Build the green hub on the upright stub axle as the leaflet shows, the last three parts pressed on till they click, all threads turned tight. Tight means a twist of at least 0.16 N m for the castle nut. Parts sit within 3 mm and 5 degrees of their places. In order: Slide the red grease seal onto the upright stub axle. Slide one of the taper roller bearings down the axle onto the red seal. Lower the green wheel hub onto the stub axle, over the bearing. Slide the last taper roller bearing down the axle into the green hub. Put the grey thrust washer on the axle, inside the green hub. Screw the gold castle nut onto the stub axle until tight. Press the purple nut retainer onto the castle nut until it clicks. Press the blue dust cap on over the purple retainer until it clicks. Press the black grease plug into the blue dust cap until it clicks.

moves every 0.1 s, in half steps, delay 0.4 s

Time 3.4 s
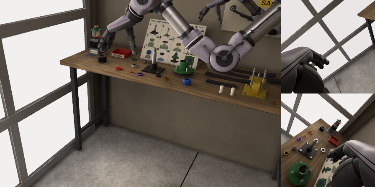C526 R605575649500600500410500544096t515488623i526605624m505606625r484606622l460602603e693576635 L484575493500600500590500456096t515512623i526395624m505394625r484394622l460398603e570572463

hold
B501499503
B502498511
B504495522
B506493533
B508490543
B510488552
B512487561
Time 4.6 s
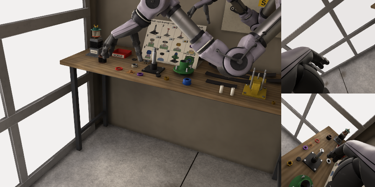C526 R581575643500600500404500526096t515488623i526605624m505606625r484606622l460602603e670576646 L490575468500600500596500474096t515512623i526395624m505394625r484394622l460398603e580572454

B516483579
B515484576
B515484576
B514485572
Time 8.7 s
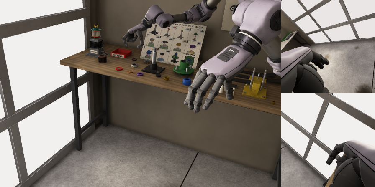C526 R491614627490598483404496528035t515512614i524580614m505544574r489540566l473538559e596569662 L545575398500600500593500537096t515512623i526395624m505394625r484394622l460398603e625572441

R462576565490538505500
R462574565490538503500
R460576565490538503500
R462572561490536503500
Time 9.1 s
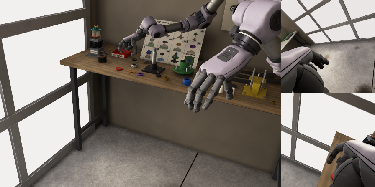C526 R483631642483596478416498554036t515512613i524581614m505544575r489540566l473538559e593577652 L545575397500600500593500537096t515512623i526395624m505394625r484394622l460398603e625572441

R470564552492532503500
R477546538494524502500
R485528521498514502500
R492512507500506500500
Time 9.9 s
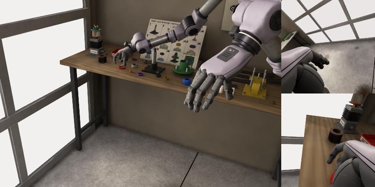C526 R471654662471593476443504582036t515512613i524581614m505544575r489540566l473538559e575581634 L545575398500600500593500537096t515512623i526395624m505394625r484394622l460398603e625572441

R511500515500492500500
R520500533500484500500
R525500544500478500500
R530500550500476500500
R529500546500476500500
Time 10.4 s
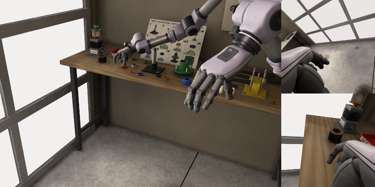C526 R472654662472593475441504581035t516512612i524580614m505544575r489540566l473538559e576580636 L545575397500600500593500537096t515512623i526395624m505394625r484394622l460398603e625572441

R520500533500480500500
R512498521500488500500
hold
R502500502
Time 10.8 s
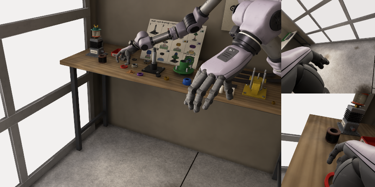C526 R478654672476593471429503570035t516512612i524580613m505544575r489540566l473538559e579577645 L545575398500600500593500537096t515512623i526395624m505394625r484394622l460398603e625572441

hold
hold
R496514494500498500500
R491528491
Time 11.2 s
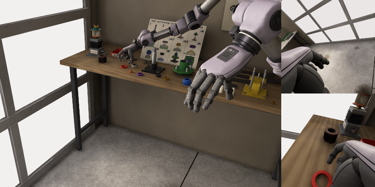C526 R480654676478593470424503565035t516512612i524580613m505544575r489540566l473538559e580575648 L545575398500600500593500537096t515512623i526395624m505394625r484394622l460398603e625572441

R493532490500498500500
R498528496
R500524500500500500500
R500518500
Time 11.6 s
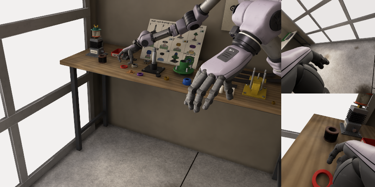C526 R479657674478593469423503564035t516512612i524580613m505544575r489540566l473538559e577576645 L545575398500600500593500537096t515512623i526395624m505394625r484394622l460398603e625572441

hold
R502506500
Rt499501501i500501501
hold
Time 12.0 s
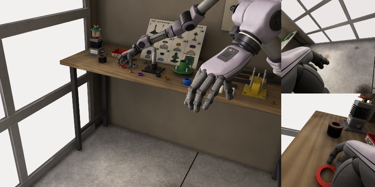C526 R479661674478593469423503564035t516512612i524580613m505544575r489540566l473538559e570575640 L545575398500600500593500537096t515512623i526395624m505394625r484394622l460398603e625572441

Rt499503498i500499498
Rt499506497i500496497
Rt499506497i500495497
Rt499504498i499496498
Rt500504499i500497499
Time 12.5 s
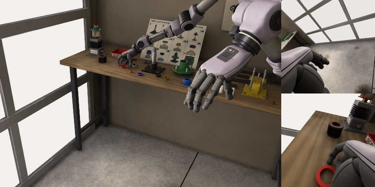C526 R479661674479593469423503563035t516512612i524579613m505544575r489540566l473538559e570575639 L545575398500600500593500537096t515512623i526395624m505394625r484394622l460398603e625572441

Rm500499499
Rt501506500i500496499m500500497r500500497l500500498
Rm500500497
Rm500500497r500500497l500500497
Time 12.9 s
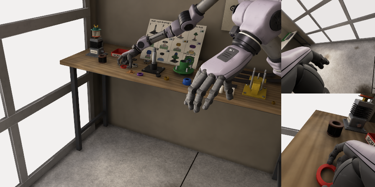C526 R479662674479593469423503564027t515517608i523575610m505544575r489540566l473538559e569575639 L545575398500600500593500537096t515512623i526395624m505394625r484394622l460398603e625572441

R500496500t500504499m500500497r500500497
R500488500m500500497l500500498
R502478502500502500500m500500497r500501497l500500498
R504468500500506500500
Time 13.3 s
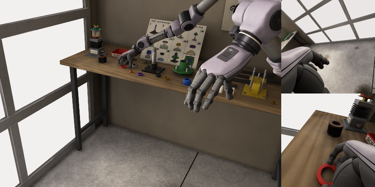C526 R479662674479593469423503564026t516519609i523575610m505544572r489540563l473538558e570575639 L545575398500600500593500537096t515512623i526395624m505394625r484394622l460398603e625572441

R509458481500512500500t501504499m500500497l500501498
R517450459500518500500
R528450436500524500500
R534450419498526500500
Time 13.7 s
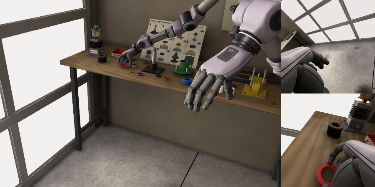C526 R479659674478593469424504565026t515519609i523575610m505544568r489541559l473538555e576576643 L545575398500600500593500537096t515512623i526395624m505394625r484394622l460398603e625572441

R536450411498526502500
R538450409498528500500
R538452411498528500500
R538448409500526500500
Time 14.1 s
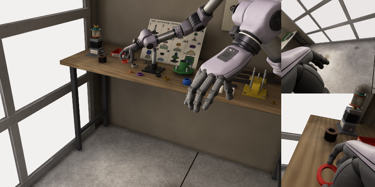C526 R484648664474593474434503575026t515519608i523575610m505544565r488541559l473539553e592578650 L545575398500600500593500537096t515512623i526395624m505394625r484394622l460398603e625572441

R540450409500526498500
R540450407498528498500
R536452409498526498500
R534454413500524498500
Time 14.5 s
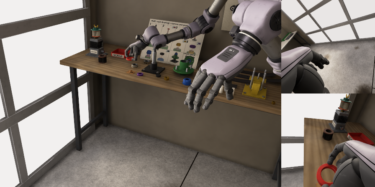C526 R491637645468593479451503587026t515519608i523575610m505544565r488541559l473539553e601583646 L545575398500600500593500537096t515512623i526395624m505394625r484394622l460398603e625572441

R527466432500520498500
R519478451500514498500
R508490475
hold
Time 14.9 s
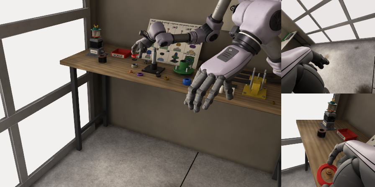C526 R500626626465592486470503595026t515519608i523575610m505544565r488541559l473539553e603593628 L545575397500600500593500537096t515512623i526395624m505394625r484394622l460398603e625572441

hold
R500500500498500500500
hold
hold
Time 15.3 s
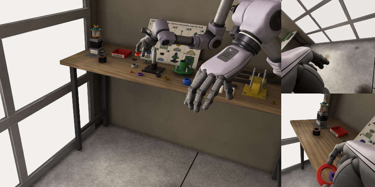C526 R503621618464593489478503598026t515519608i523575610m505544565r488541559l473539553e603595618 L545575397500600500593500537096t515512623i526395624m505394625r484394622l460398603e625572441

B495495496
B485486488
B474475479
R503500508 B466467472
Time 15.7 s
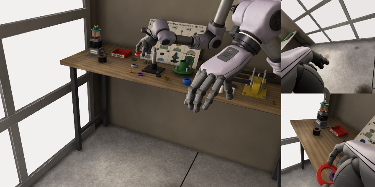C526 R503621618464593489478504598026t515519608i523575610m505544565r488541559l473539553e603595619 L545575398500600500593500537096t515512623i526395624m505394625r484394622l460398603e625572441

B463464469
B464465470
B470471476
B480481484
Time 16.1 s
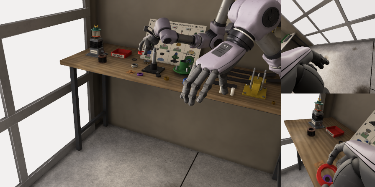C526 R511621633464593490483504598026t515519608i523575610m505544565r488541559l473539553e613595633 L543575412500600500594500533096t515512623i526395624m505394625r484394622l460398603e625572454

B492492493
hold
hold
hold
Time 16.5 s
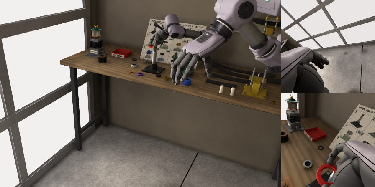C526 R527621663463593493491504599026t515519608i523575610m505544565r488541559l473539553e627595652 L541576440500600500597500525096t515512623i526395624m505394625r484394622l460398603e625572473

hold
hold
hold
R500508502
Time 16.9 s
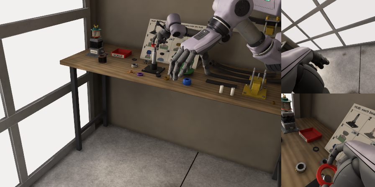C526 R527621664463593493491504600026t515519608i523575610m505544565r488541559l473539553e627595652 L540575441500600500597500525096t515512623i526395624m505394625r484394622l460398603e625572473

R502518504
R502534502
R502546500
R500558500
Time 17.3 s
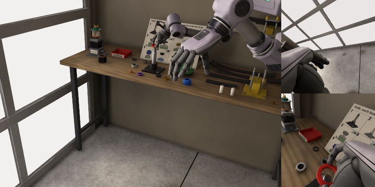C526 R527621664463593493491504600026t515519608i523575610m505544565r488541559l473539553e627595652 L540575441500600500597500525096t515512623i526395624m505394625r484394622l460398603e625572473

R500566500
R500572500
R502568500
R502552500
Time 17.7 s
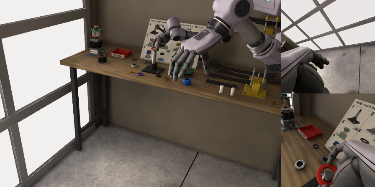C526 R528630665463593493491504600026t515519608i523575610m505544565r488541559l473539553e629596651 L540575441500600500597500525096t515512623i526395624m505394625r484394622l460398603e625572473

R500536500
R498518500
hold
hold
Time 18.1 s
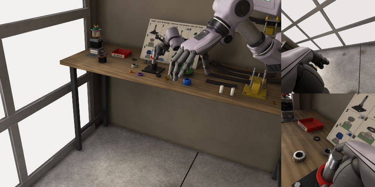C526 R528644665463593493491504600026t515519608i523575610m505544565r488541559l473539553e630596648 L540575441500600500597500525096t515512623i526395624m505394625r484394622l460398603e625572473

R500504500t502506499i499494498r500501500
R500506500t502513498i499487496m500500501
R502510500t502520494i498481492r500501499
R502516500t502522494i498480492m500501499r500501498l500501499
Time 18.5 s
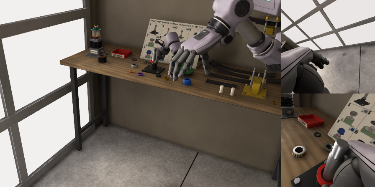C526 R528648665463593493491504600026t515519608i523575610m505544565r488541559l473539553e629597648 L540575441500600500597500525096t515512623i526395624m505394625r484394622l460398603e625572473

R504522500t502523493m500501498l500501498
R506526500m500501498
R508530499r500500499
R508530499m500500499
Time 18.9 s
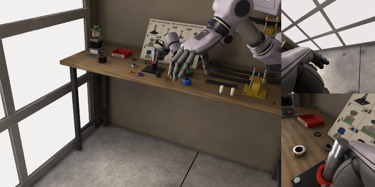C526 R528648665462592493491504600025t516519608i523574609m505544566r488542558l473539553e630597647 L540575441500600500597500525096t515512623i526395624m505394625r484394622l460398603e625572473

R508526499
hold
hold
R504510500t500511498i499490497
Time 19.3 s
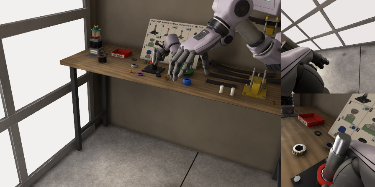C526 R528651665462592493491503600025t516519607i523573608m505545563r488543556l472540551e630597647 L540575441500600500597500525096t515512623i526395624m505394625r484394622l460398603e625572473

R502504500t500500501i500499500
R502504500t500499500i500500501
R502500500i500501500
R502486500t500499500
R500464500t500499500
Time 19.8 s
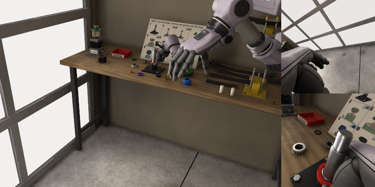C526 R528651665463593493491504600026t516518607i523574608m505545563r488543556l472540551e629597647 L540575441500600500597500525096t515512623i526395624m505394625r484394622l460398603e625572473

R498430500t500495504i500503504m500500501r500500501
R498404500t500494506i501506507m500499505r500498505l500499504
R500390502m500498507r500498506l501498505
R498390502m500499508r500498506l501498506
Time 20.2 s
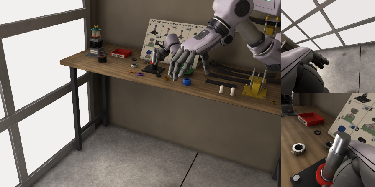C526 R528648665463593493491504600028t516517608i524575608m505545563r488543556l472540551e630597647 L540575441500600500597500525096t515512623i526395624m505394625r484394622l460398603e625572473

R482404507502498496500t500499501i500501501m500500506r500499505l500499504
R467432514502496494500
R455498519503492488500m500500502l500500501
R453564521505488484500l500500501
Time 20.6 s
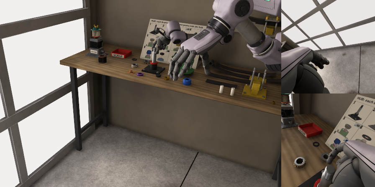C526 R528625665463593493491504600036t516511613i524581615m505543570r489540562l473538557e628595652 L540575441500600500597500525096t515512623i526395624m505394625r484394622l460398603e625572473

R453596519507488481500
R457594517505490484500
R467574514503492488500r500500501
R479548510504494494500
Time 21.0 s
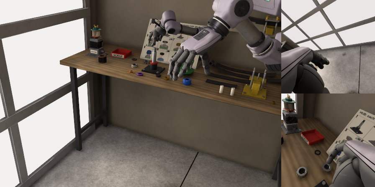C526 R520624669471596493486502599037t516511614i524582616m505544574r489540565l473538559e617593654 L540575441500600500597500525096t515512623i526395624m505394625r484394622l460398603e625572473

R490526505
R498510500
R500502500500500500500
hold
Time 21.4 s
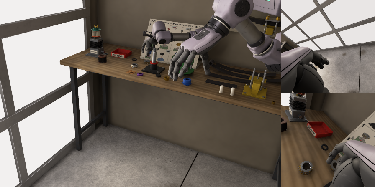C526 R513639672481598495480501598037t516511614i524582616m505544574r489540566l473538559e609592651 L540575441500600500597500525096t515512623i526395624m505394625r484394622l460398603e625572473

hold
Rt500498503i500503504m500500505
Rt499492508i501511509m500504522
Rt499484509i501518508m500527542
Rt500481506i502518504m500552543
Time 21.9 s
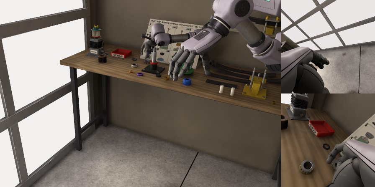C526 R512640672481598495480501598037t516511614i524582616m505544574r489540566l473538559e609592650 L540575441500600500597500525096t515512623i526395624m505394625r484394622l460398603e625572473

Rm500554525
Rm500535506
Rt500497500i500501500m500516500
hold
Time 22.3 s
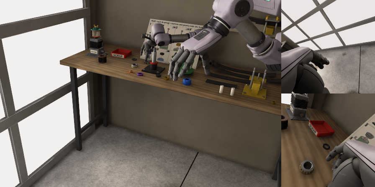C526 R512640672481598495480501598076t515495624i526602625m505570619r489540566l473538559e609592650 L540575441500600500597500525096t515512623i526395624m505394625r484394622l460398603e625572473

Rm500502500
Rt500502501i500495502m500498500
R492506503502498498500t500505501i499492501m500495499
R482514507502496494500t500508501i499490501m500492500
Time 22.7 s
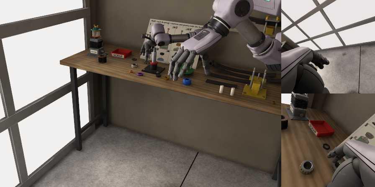C526 R512640672481598495480501598096t515487623i526606624m505606626r489540566l473538559e609592650 L540575441500600500597500525096t515512623i526395624m505394625r484394622l460398603e625572473

R465524514503492488500t500509501i499491500m500490500
R449534522505490484500t500510500i499491499m500490500
R442540526505488484500t500510500i500497500m500489500
R446538524505488484500t500504500i500497500m500495500
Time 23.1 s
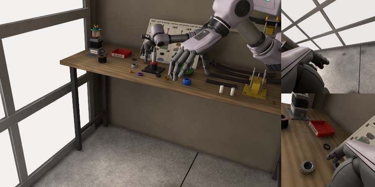C526 R511642673484599496478501598091t515493624i525597626m505601625r489540566l473538559e607592650 L540575441500600500597500525096t515512623i526395624m505394625r484394622l460398603e625572473

R461528517505492488500t500504500i500497500m500496500
R477516510504494494500t500507500i500495500m500498500r500500499
R492510505t500501500i500499500m500499500r500500499
Rt500503500i500498500m500498500
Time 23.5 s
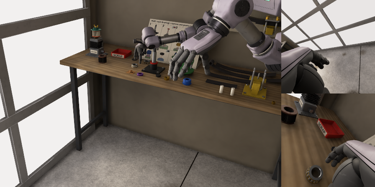C526 R500650678497600498470501595070t515504624i524590626m505589625r489540566l473538559e589584645 L540575441500600500597500525096t515512623i526395624m505394625r484394622l460398603e625572473

Rt500498500i500501500m500499500r500500501
Rr500500501
R500502500t500501500i500498500m500498500
R498516500t500505500i499494500m500495500
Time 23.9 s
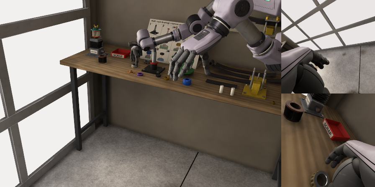C526 R497653680500600499467500595063t515508625i524586625m505586625r489540566l473538559e583580644 L540575441500600500597500525096t515512623i526395624m505394625r484394622l460398603e625572473

R498528500t500509500i499491500m500492500
R498526498t500511500i499490500m500490500
R500516500t500511500i499490500m500489500
R500506500t500510500i499490500m500489500
Rt500497500i499494500m500490500
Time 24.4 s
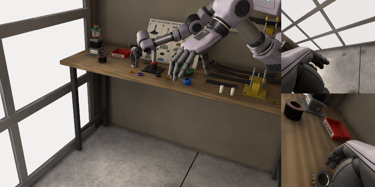C526 R497656680500600499467500595054t515512625i524581626m505581625r489540566l473538559e581579642 L540575441500600500597500525096t515512623i526395624m505394625r484394622l460398603e625572473

R502502500t501511498i500495499m500495498r500500499l500500499
Rt502527493i499490497m500492496r500500497l500500497
Rt503539487i499486496m500488494
R500500500t503535488i499485495m500486494r500500497l500500498
